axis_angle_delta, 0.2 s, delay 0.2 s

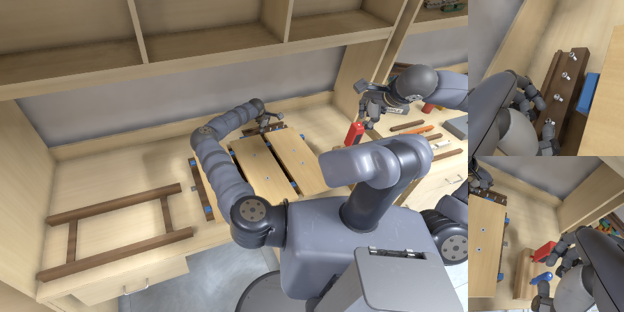R 360 -81 1135, 0 0 -100, 100 0 0, 10, tips 18 29 106, 18 65 108, 6 43 74, -10 40 66, -22 39 59. L 710 177 789, 0 0 -100, -94 33 0, 10, tips 17 -30 107, 18 -65 108, 6 -44 74, -10 -40 66, -21 -39 59. Base. Camera -271 243 1624, 69 5 -72, 8 -100 1

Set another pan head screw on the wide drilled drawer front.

right position: 0.0 0.0 0.0; gripper: 1.0; thumb: 0.0 0.0 0.0; index: 0.0 0.0 0.0; middle: 0.0 0.0 0.0; ring: 0.0 0.0 0.0; little: 0.1 0.0 0.0
left position: 0.0 0.0 -0.4; gripper: 0.6; thumb: 0.0 -0.4 -0.1; index: 0.0 0.4 0.0; middle: 0.0 0.0 0.0; ring: 0.0 0.0 0.0; little: 0.0 0.0 0.0
